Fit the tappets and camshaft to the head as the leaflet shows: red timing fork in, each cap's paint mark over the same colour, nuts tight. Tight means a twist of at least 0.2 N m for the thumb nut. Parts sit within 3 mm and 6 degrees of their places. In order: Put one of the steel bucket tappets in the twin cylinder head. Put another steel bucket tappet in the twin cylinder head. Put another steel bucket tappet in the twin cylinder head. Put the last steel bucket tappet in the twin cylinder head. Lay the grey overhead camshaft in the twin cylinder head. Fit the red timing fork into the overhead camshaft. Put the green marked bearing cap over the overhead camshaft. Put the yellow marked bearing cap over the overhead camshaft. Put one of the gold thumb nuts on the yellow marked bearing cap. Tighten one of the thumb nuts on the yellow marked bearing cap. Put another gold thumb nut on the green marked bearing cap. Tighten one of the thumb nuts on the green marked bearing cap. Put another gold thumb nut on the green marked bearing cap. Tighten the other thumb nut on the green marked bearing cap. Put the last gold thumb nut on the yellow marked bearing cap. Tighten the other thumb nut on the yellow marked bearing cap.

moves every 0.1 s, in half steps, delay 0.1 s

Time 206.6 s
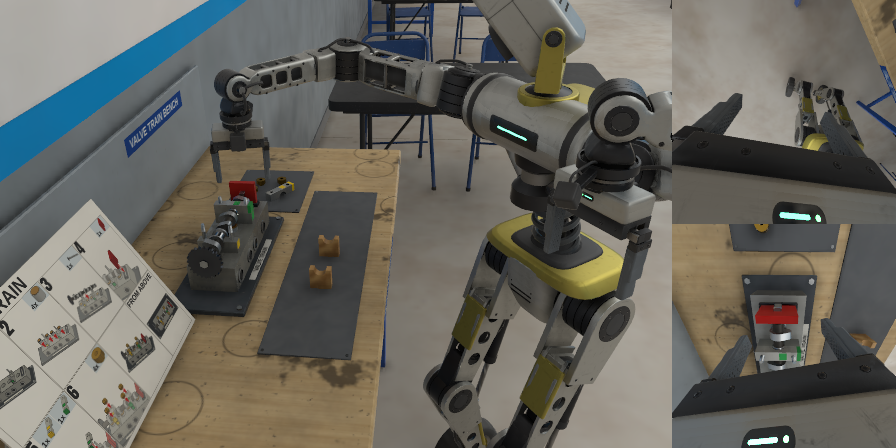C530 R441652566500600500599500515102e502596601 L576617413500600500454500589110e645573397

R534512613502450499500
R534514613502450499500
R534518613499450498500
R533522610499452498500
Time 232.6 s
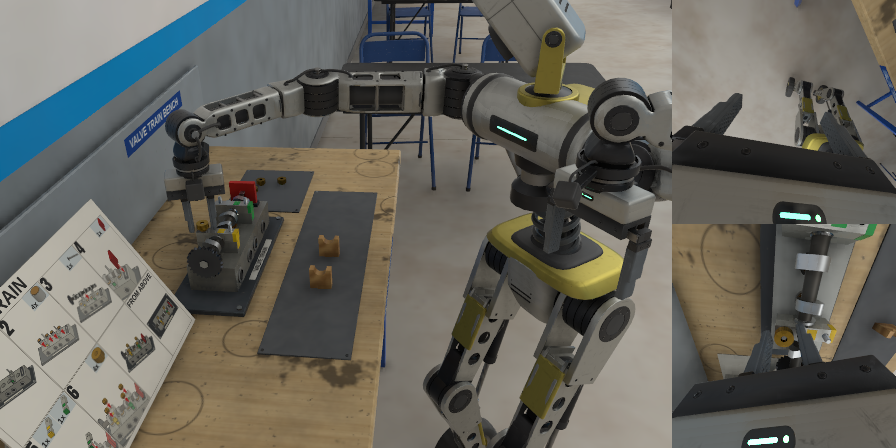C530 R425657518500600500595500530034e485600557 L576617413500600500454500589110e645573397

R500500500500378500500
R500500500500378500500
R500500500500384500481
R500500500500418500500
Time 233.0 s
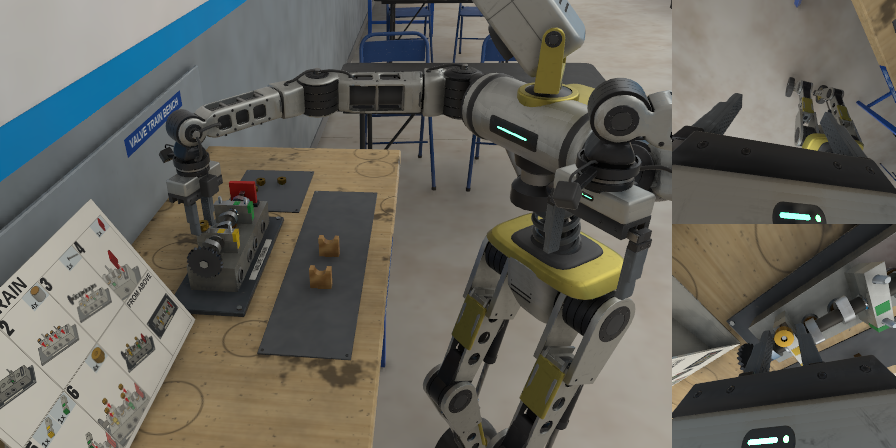C530 R424657518500600500537500593028e485601557 L576617413500600500454500589110e645573397

hold
R500500500500534500500
R500500500500592500500
R500500500500618500500
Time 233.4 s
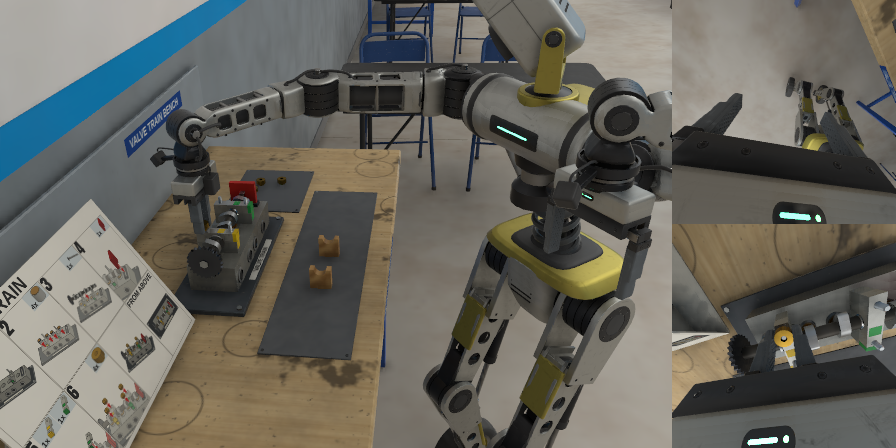C530 R425657518500600500531500595024e485601557 L576617413500600500454500589110e645573397

R500500500500622500500
R500500500500622500500e502492499
R500500500500622500500
R500502500500622500500
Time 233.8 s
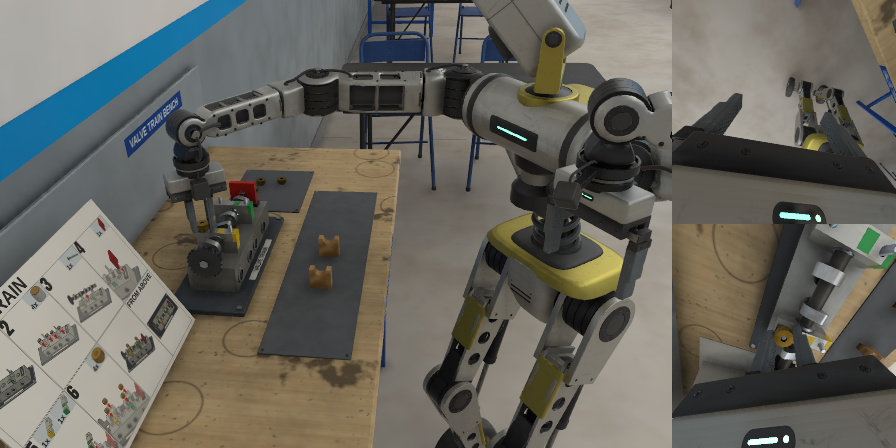C530 R424657518500600500594500535024e485600557 L576617413500600500454500589110e645573397

R500502500500624500500
R500502500500624500500
R500502500500622500500
R500500500500622500500
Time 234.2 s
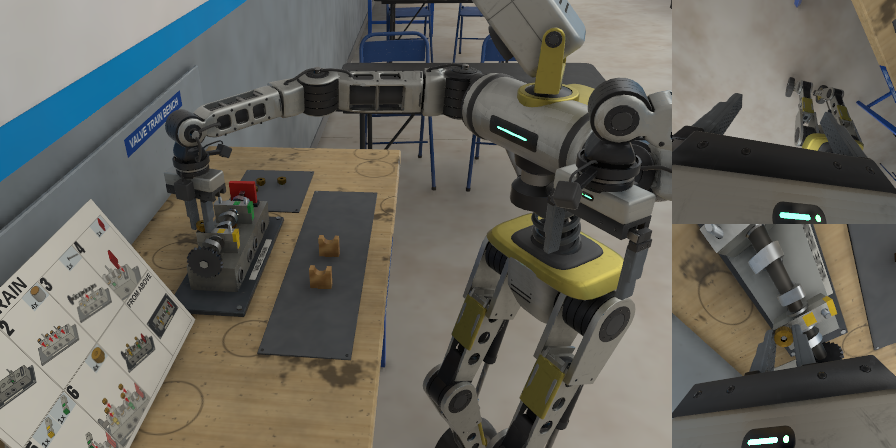C530 R424657518500600500586500449024e485600557 L576617413500600500454500589110e645573397

R500500500500622500500
R500500500500622500500
R500500500500622500500
R500500500500622500500
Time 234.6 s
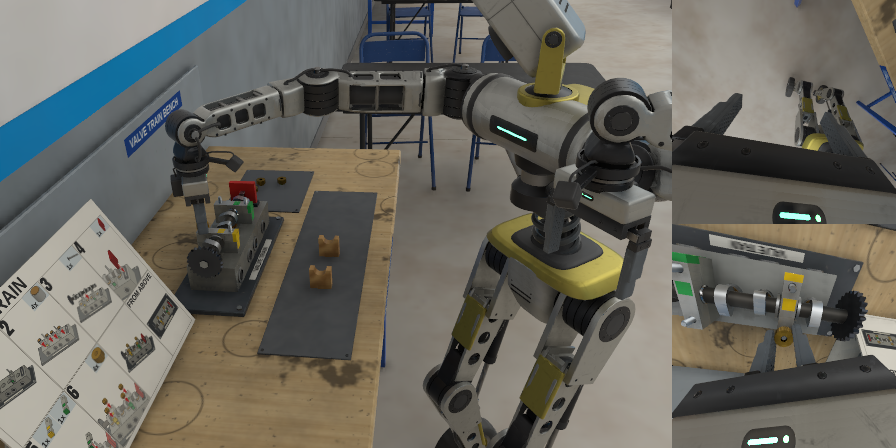C530 R424658518500600500514500401024e485600557 L576617413500600500454500589110e645573397

R500500500500624500500
R500500500500624500500
R500500500500622500500
R500500500500622500500
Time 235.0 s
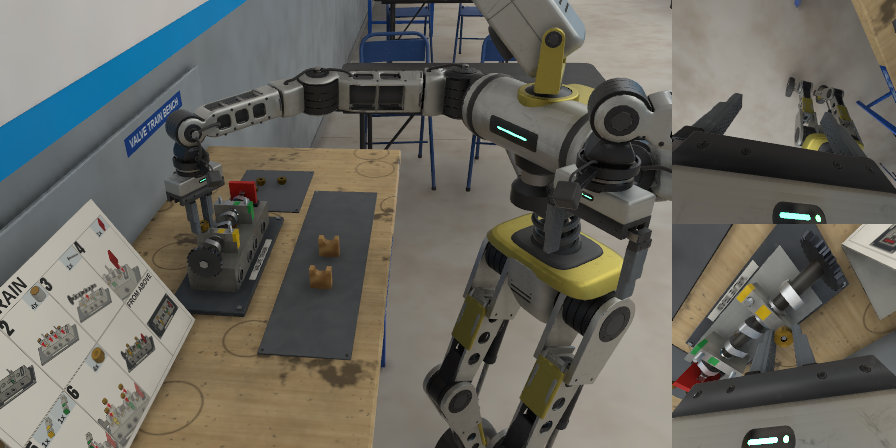C530 R424658518500600500431500427024e485600557 L576616413500600500454500589110e645573397

R500500500500622500500e499492498
R500500500500622500500
R500500500500614500500
R500500500500574500500
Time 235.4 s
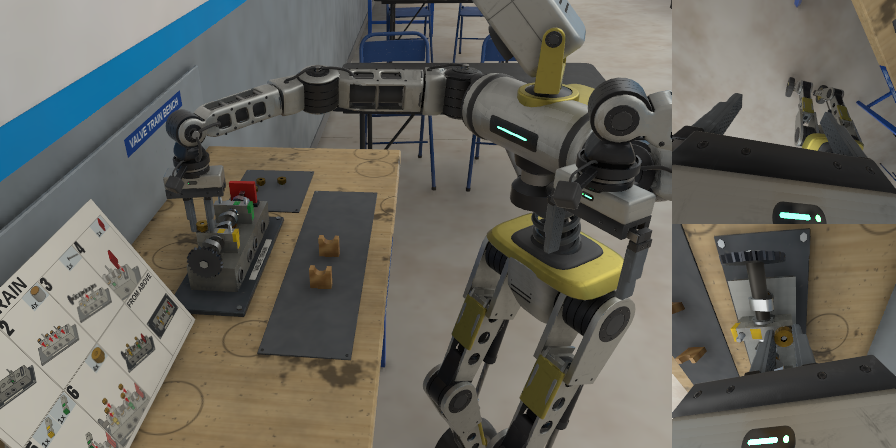C530 R424658519500600500400500507024e486598557 L576616413500600500454500589110e645573397

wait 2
R500500500500500500500
hold
R500500500500498500510
R500500500500488500500
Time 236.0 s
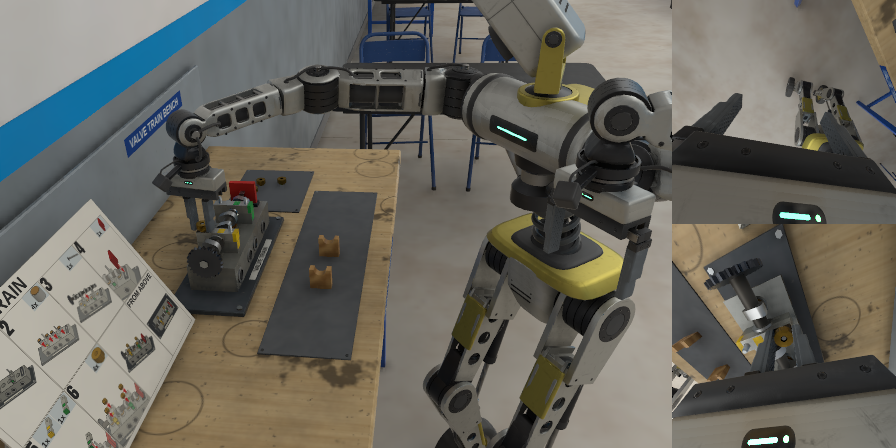C530 R424658519500600500404500529024e486598557 L576617413500600500454500589110e645573397

R500500500500472500500
R500502500500436500500
R500502500500400500500
R500500500500382500500
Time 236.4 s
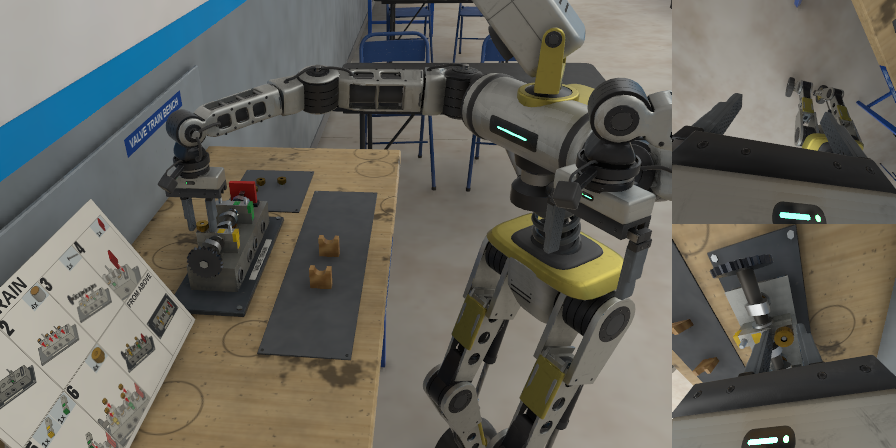C530 R424658518500600500400500505034e486599557 L576617413500600500454500589110e645573397

R500500500500378500500
R500500500500376500500
R500500500500376500500
R500500500500378500500
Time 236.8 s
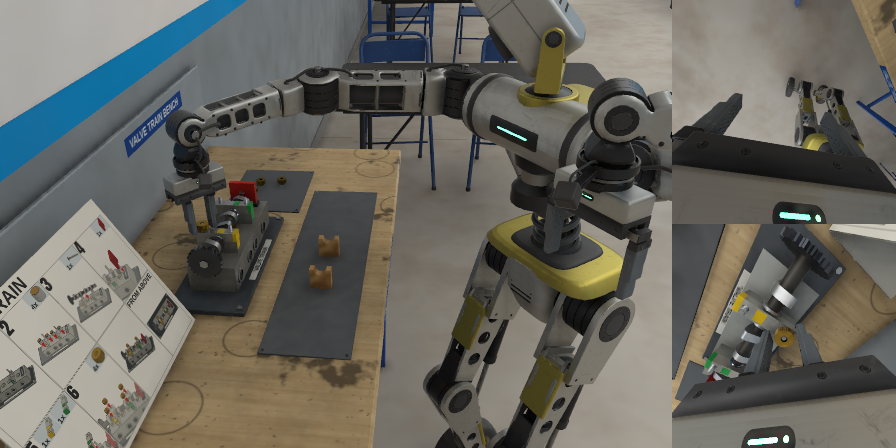C530 R424658519500600500432500426034e485599557 L576617413500600500454500589110e645573397

R500500500500378500500
R500500500500378500500
R499500498500378500500
R499500498500378500500
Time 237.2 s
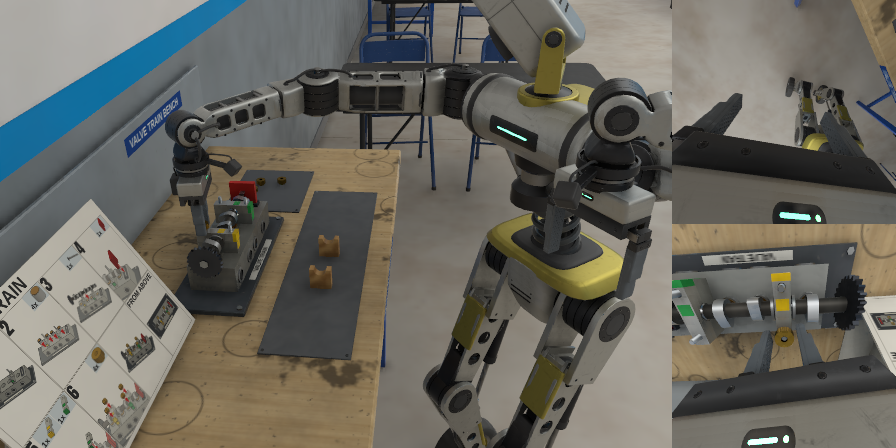C530 R425658519501600500515500401034e485600557 L576617413500600500454500589110e645573397

R500500500500378500500
R501500502500376500500
R501500502498376501500
R500500500498378501500
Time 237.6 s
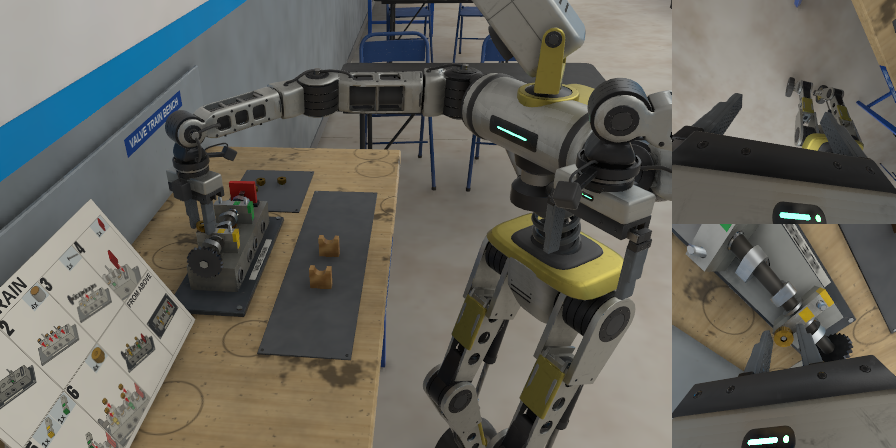C530 R424658518500600501587500450034e485600557 L576617413500600500454500589110e645573397

R500500500500378500500
R500500500502378499500
R500500500500378500500
R500500500500378500500e500494500
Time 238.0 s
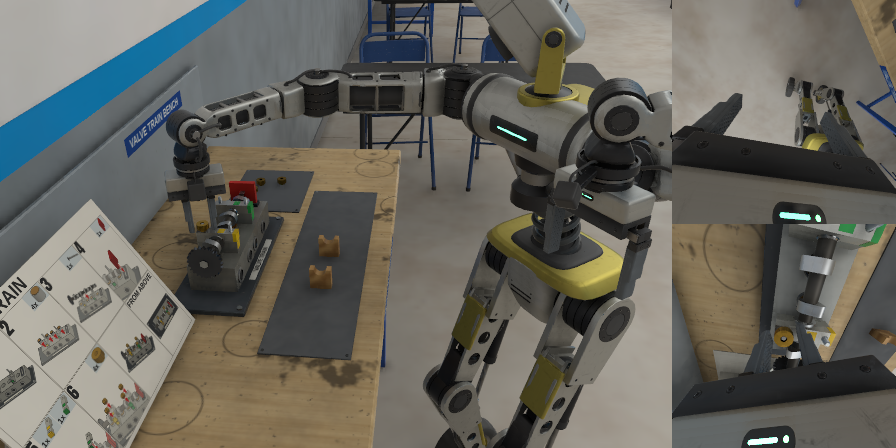C530 R425658518500600500593500536034e485601557 L576617413500600500454500589110e645573397

R500500500500378500500
R500500500500378500500
R500502500500384500480
R498500501500420500500
